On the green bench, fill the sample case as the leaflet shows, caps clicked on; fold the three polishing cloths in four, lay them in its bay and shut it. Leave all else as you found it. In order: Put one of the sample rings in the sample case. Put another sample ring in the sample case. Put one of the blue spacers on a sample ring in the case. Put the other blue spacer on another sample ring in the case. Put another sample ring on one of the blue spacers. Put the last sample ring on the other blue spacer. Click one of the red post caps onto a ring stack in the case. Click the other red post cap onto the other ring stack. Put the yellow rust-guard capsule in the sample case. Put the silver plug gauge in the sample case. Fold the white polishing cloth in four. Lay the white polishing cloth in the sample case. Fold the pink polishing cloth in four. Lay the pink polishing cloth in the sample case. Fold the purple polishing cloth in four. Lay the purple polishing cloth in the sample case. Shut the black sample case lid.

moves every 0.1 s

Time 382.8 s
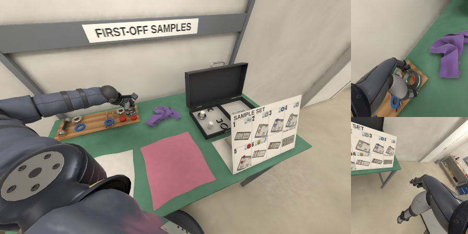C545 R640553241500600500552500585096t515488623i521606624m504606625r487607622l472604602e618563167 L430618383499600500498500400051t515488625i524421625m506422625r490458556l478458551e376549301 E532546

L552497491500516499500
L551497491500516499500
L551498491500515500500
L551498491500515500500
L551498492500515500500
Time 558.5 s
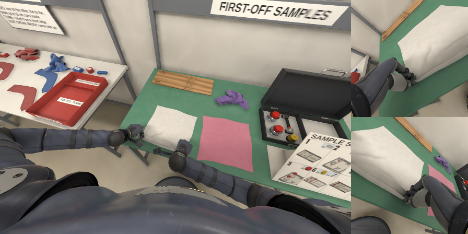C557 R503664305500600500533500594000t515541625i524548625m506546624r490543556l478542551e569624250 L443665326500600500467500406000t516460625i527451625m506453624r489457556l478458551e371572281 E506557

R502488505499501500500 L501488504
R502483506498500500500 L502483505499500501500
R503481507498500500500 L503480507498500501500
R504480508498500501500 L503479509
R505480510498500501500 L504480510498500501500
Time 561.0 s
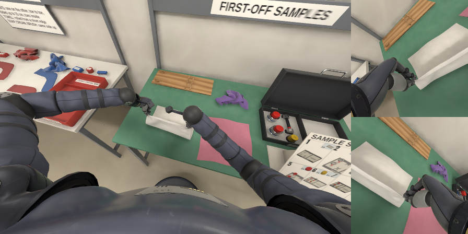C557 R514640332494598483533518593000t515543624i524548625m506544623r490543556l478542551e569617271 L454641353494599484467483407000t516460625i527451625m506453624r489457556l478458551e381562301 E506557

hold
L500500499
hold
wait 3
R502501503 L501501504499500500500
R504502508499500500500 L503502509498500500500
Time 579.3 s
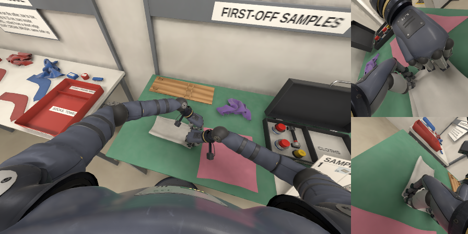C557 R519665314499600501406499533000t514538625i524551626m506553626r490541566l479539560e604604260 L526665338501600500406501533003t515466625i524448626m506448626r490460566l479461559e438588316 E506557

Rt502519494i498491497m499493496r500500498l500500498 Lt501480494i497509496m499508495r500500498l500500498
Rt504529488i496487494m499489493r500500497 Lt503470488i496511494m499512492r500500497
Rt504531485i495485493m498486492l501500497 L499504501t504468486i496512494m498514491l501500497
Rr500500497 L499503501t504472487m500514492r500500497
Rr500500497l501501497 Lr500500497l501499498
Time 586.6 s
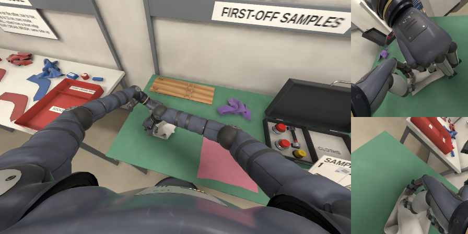C557 R461661334516598494407518532029t515525624i525568626m507569625r490541563l479539558e547599297 L469661358516599495407517533028t515475624i524432625m506432625r490460564l479460558e408587308 E506557

Rt500493500i499507499m499506500r500500502 Lt500507500i500492500m500493500r500499503l500501503
Ri499502500r500500502l500500502 Lr500500501
Rr500500502 Lr500500501
Rr500500502
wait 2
R500500500500500501500 L501500500500500501500
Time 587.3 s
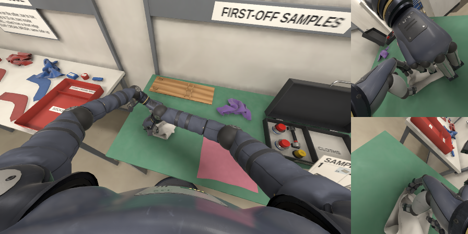C557 R461661334516598494407517532036t515521624i523572625m506572625r490540566l478539560e547599297 L469661358516599495407517532036t515479624i524428625m506427625r490460566l479461560e408587308 E506557

R500500500501500502500e504497503
R500500499501500503500e507495505 L500500500501500502500
R500500499501500503500e507496503 L500500500501500503500
R500500500501500503500 L499500500501500504500
R500500501501500504500 L499500500502500504500
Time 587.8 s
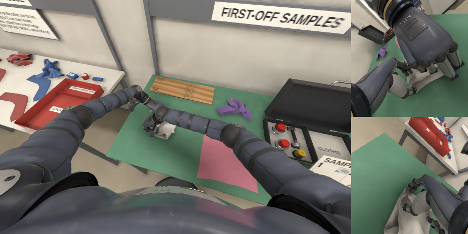C557 R461661334511599496406512533036t515521624i523572625m506572625r490540566l478539560e550598298 L469661359511599496406512533036t515479624i524428625m506427625r490460566l478461560e407586309 E506557

R499501500501500504500 L498501500502500504500
R498501500502500504500 L497501500501500504500
R497500500502500504500 L497500501501500505500
R497500501501500504500 L497500501502500505500
R497501501501500504500 L497500501502500504500
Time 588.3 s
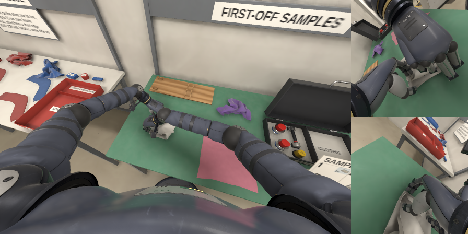C557 R459662335503600498406504533036t515521624i523572625m506572625r490540566l478539560e552599296 L467662359503600500406503533036t515479624i524428625m506427625r490460566l478461560e406584309 E506557

R497502501502500504500 L495501501501500504500e498494503
R494501501502500504500 L493501501501500503500
R491501502501500504500 L490501502501500503500
R489501503501500503500e492498502 L488501503501500503500
R488501504501500502500e491494504 L487501504
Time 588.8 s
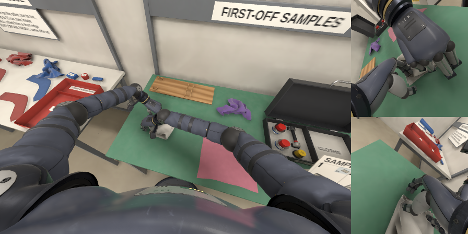C557 R454662336497600501406497533036t515521624i523572625m506572625r490540566l478539560e550600296 L462662360497600501406496533036t515479624i524428625m506427625r490460566l479461560e405582310 E506557

R488501504500500502500e490494505 L488501503501500502500
R489498503e490494505 L488499503
R489483502500500498500e491489508 L485489502499497499500
R492469499499501496500e494485511 L481479502499494496500m500501500
R505466496499506497500e510492507 L479476502499491496500
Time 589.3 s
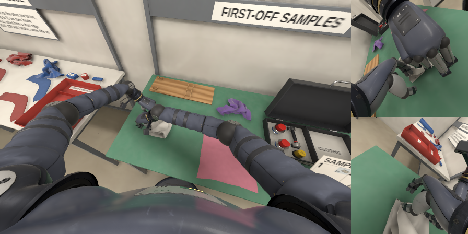C557 R449654336499600500406499534036t515521624i523572625m506572625r490540566l479539560e546595299 L453657362499600501404499527036t515479624i524428625m506428625r490460566l478461560e399579308 E506557

R520471493499510498500e526502500 L480477501499489498500
R532478491500510500500 L482478500500489499500
R537484490500509500500 L484479501500488500500
R539489490500508500500 L484481501500488500500
R538492489499508500500 L483482500500488500500
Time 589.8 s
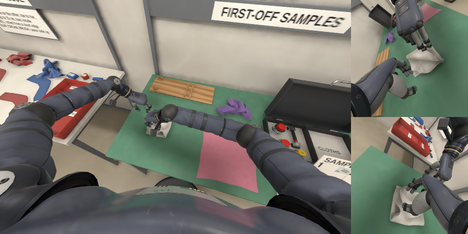C557 R465644332499600500413499549036t515521624i523572625m506572625r490540566l479539560e563597297 L444646362500600501400500508036t515479624i524428625m506428625r490460566l479461560e386573301 E506557

R539495489499510499500 L483483500500488500500
R539498490500511499500 L485484500500488500500
R540502491500511500500 L486486500500488500500
R540503493499511500500 L487487500500489500500
R535504495499510500500e528500484 L489489499500490500500
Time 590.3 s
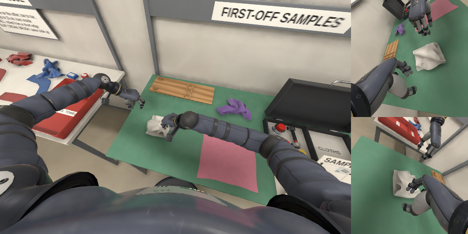C557 R487644328499600500424500565036t515521624i523572625m506572625r490540566l479539560e583600288 L436638362500600501401500486036t515479624i524428625m506428625r490460566l478461560e378568295 E506557

R529505496500509499500 L491492499500491500500
R522505497500506499500 L493495500500494500500
R515504498500504500500 L495497500500496500500
R508502499
L499500500500499500500
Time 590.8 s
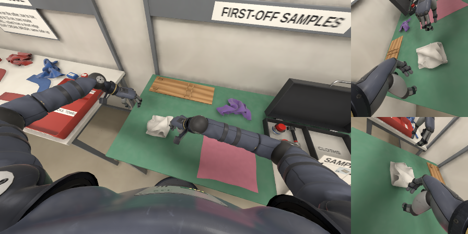C557 R497646326499600500432500573036t515521624i523572625m506572625r490540566l479539560e591600282 L433635362499600501403500475036t515479624i524428625m506428625r490460566l478461560e375565291 E506557

hold
R500500500
R499500501t500504500i500496500m500496500
R495500504t500511500i500488500m500489500 L497499499
R490500508t500511500i500488500m500489500 L494498498500499500500e497495498
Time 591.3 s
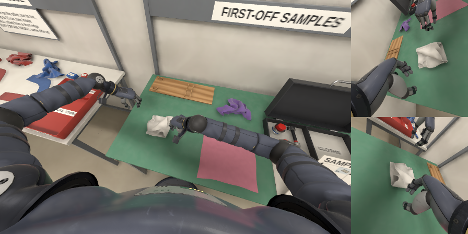C557 R496646327499600500432500573023t515527624i524566626m506566625r490540566l479539560e590600283 L432635362499600501403500474036t515479624i524428625m506428625r490460566l479461560e374565291 E506557

R484500513t500502500i500498500m500499500 L490497498500498500500
R479500516t501510497i499495498m500495498r500500499l500500498 L487496498500497500500
R475501519t500503500i500498500m500497500r500499500l501500500 L484497496499497500500
R473502521t500502500 L483496496500497499500
R473502521t499499502r500500501l500500501 L483495496500497499500
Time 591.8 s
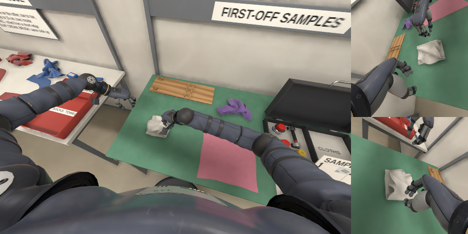C557 R484647337500600499432500573011t515534624i523560626m506560625r490540566l479539560e578601290 L424633360500600501405500469036t515479624i524428625m506428625r490460566l479461560e371563287 E506557

R474502521t500507498i500496499m500496499r500501499l500500499 L483494497500497500500
R474504522t500501500i500499500m501500500r500501500l499500500 L483495497500497501500
R474506522l501500500 L483496496500497500500
R475509522r500500501l500500501e470495511 L483496496500497500500
R477513521501501500500t500498501i500501500e472495508 L483495497500497500500
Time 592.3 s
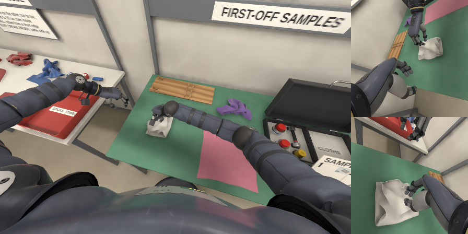C557 R470650349500600499432500573009t515535624i523559625m507560625r490541566l479539560e561599296 L415631358500600501407500464036t515479624i524428625m506428625r490460566l479461560e368560281 E506557

R481518518502501501500 L483494497500497500500
R485523514 L483495496500497500500
R492526507e485500500 L485496496500497500500
R498524502e494498502 L488496497500497500500
R501519500e498498502 L491497498
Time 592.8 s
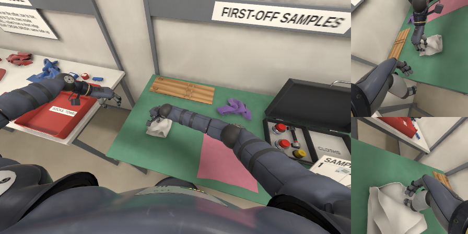C557 R464662354499600501432499573010t515534624i523559625m507560625r490541566l478539560e550598298 L407628356500600501409500459036t515479624i524428625m506428625r490460566l478461560e365557277 E506557

R501514499e498498501 L494498499499499500500
R501507500
hold
hold
hold
R500503501t500491499i501510500m499508500
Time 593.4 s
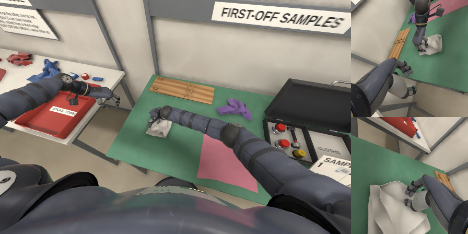C557 R464665354498600501432498573010t515534625i523559625m507560625r490541566l478539560e550597298 L406628356500600500409500458036t515479624i524428625m506428625r490460566l479461560e365557276 E506557

Rt500480499i500520500m499517500
R499503502t500469498i500528499m499519500
R499502503t500459497i499542497m500524501
R499502503t501459495i499543494m500531499
R499502502t501469494i499533493
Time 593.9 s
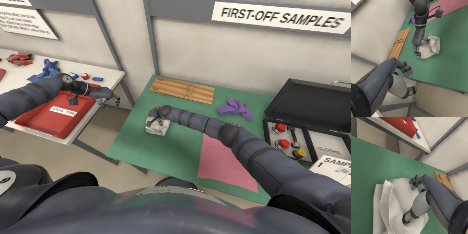C557 R463665355498600501432498573096t516488621i523607621m506591625r490541566l478539560e548597298 L406628356500600500409500458036t515479624i524428625m506428625r490460566l479461560e365557276 E506557

R498502502t501485496i500506500m500521498
R498501502t500496499i501488505m500512498
R498500502t499507503i501482506m500503500
R498500503t499520506i501485504m500492502r500500499l501500499
R498501503t500527506i500487502m500486502r500500497l501500497
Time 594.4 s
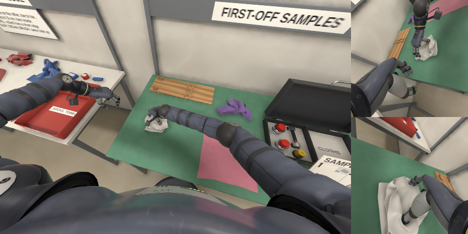C557 R462665357498600501432498573094t515490623i524598625m506602625r490541566l479539560e546597299 L406628356500600500409500458036t515479624i524428625m506428625r490460566l478461560e365557276 E506557

R499501502t500529505i500487502m500484501
R499502502t500519502m500489500r500500497
R499503502t500510500i500495500r500500497l501500497
R498503502t500502499i500499499m500499500
R498503503t500498499m500501500r500500497
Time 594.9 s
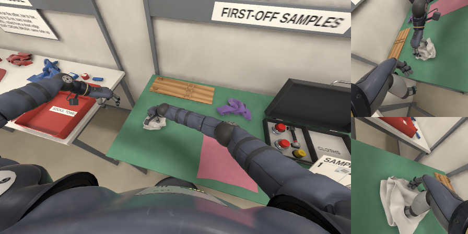C557 R460664358499600501432499573065t515508625i523587626m506589625r490540561l480539555e544596299 L406628356500600500409500458036t515479624i524428625m506428625r490460566l478461560e365557276 E506557

R498503503t500499499i500499499m500499500r500500497l500501498
R499503502r500501498
R499503502i500499500r499501500l499501500
R498502502i500498500m500499500r499501502l500500502
R498502502m500499500r500500503
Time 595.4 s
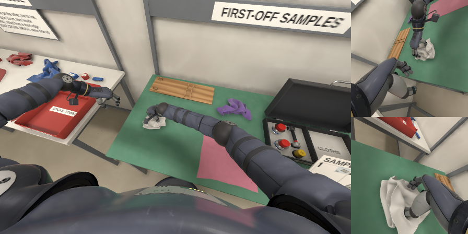C557 R459665359499600501432498573065t515506624i523585625m506587625r490541561l478540555e542595299 L406628356500600500409500458036t515479624i524428625m506428625r490460566l479461560e365557276 E506557

R498502502r500500503l501499502
R498502502m500499500l500499502
R498502502r500500502
R498502503l500500502
hold
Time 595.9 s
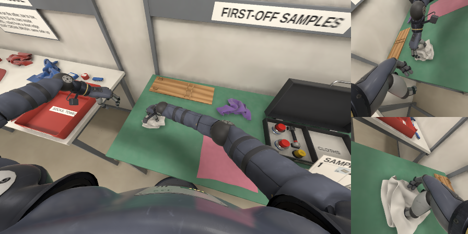C557 R458665360498600501432498573063t515507624i523584625m506586625r490541564l478539558e539594300 L406628356500600500409500458036t515479624i524428625m506428625r490460566l479461560e365557276 E506557

Rr500500501
R500502501
hold
hold
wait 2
R499495501t501503500i500499500m500499500
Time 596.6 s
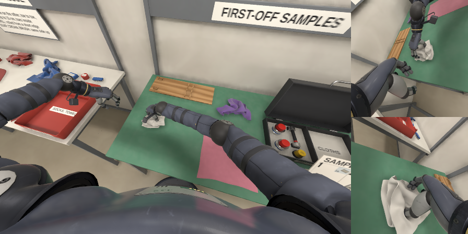C557 R458665361498600501432498573063t515507624i523584625m506586625r490541564l479539558e539594300 L406628356500600500409500458036t515479624i524428625m506428625r490460566l479461560e365557276 E506557

R497488502499500499500t501512500i500494501m500494500r500500499l500500499e501490508
R497478503t501523498i500489500m500489499r500500497l500500498e504483513
R499471501t502530495i499484499m500485498l501500497e509484512
R503467498t502527493i499484497m500485497r500500497l501501498e515487510
R505472497t499494501i501498500m500497501r500499504l500500503
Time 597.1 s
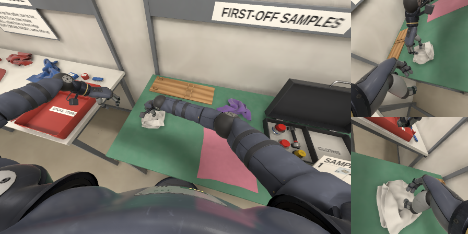C557 R457653361499600500432499573018t517536621i523568624m506571623r490541562l479540556e543588304 L406628356500600500409500458036t515479624i524428625m506428625r490460566l478461560e365557276 E506557

R504485499m500501502r500500502l500500502
Ri501506502r500500502
Rr500500502l500500501
hold
hold
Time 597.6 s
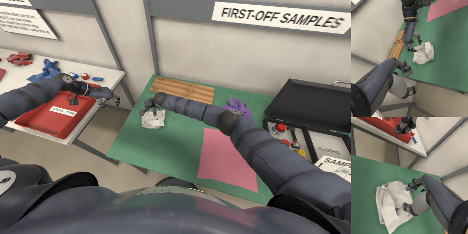C557 R458649361499600500432500573035t515522624i524572625m506572625r490540565l478539558e545587305 L406628356500600500409500458036t515479624i524428625m506428625r490460566l478461560e365557276 E506557

hold
R505497495501501501500
R510494491503502502500
R516493487504503503500
R520492483505503504500
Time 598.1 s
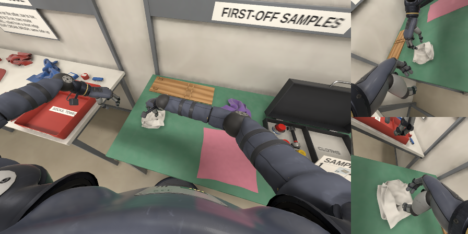C557 R462647358497600504434495575036t515521624i524572625m506572625r490540566l478539559e553589304 L406628356500600500409500458036t515479624i524428625m506428625r490460566l478461560e365557276 E506557

R522491480507504506500
R522492478508505506500
R519496479508505506500
R515500482508505506500
R513503483509505506500
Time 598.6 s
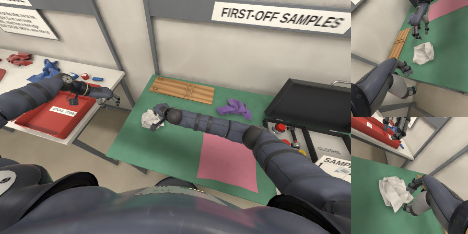C557 R472644348487597519443477578036t515521624i524572625m506572625r490540566l478539559e570598295 L406628356500600500409500458036t515479624i524428625m506428625r490460566l478461560e365557276 E506557

R511506483509505506500
R510508484509505506500e512520473
R509510485509506505500e509519472
R508512487509506505500
R506514489509505506500
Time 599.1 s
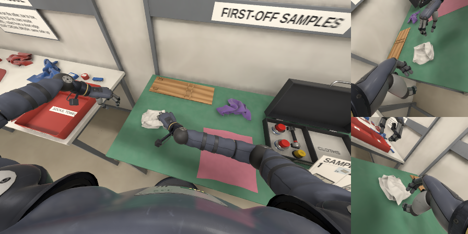C557 R477648340479591537454458578036t515521624i524572625m506572625r490540566l478539559e576610280 L406628356500600500409500458036t515479624i524428625m506428625r490460566l479461560e365557276 E506557

R504517493509505506500
R502520496509504505500
R499521500507502503500
R498522504505501502500
R498518505e492505495
